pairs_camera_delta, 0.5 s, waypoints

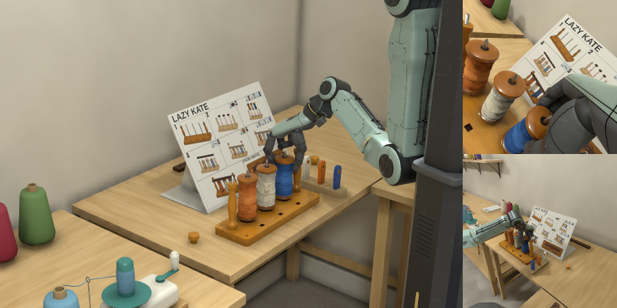R 151 29 2183, -3 92 39, -94 -16 29, 40, tips 20 23 149, 30 84 150, 9 80 150, -14 51 67. Base. Camera 1013, 1 -92 -39

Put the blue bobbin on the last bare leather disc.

position x=+0 y=+0 z=+0 grip=+4 thumb thumb_x=+0 thumb_y=-2 thumb_z=+0 index index_x=+0 index_y=+2 index_z=+0 middle middle_x=+0 middle_y=+2 middle_z=+0 ring ring_x=+0 ring_y=+0 ring_z=+0 | base forward=+0 left=+0 turn_left=+0.0
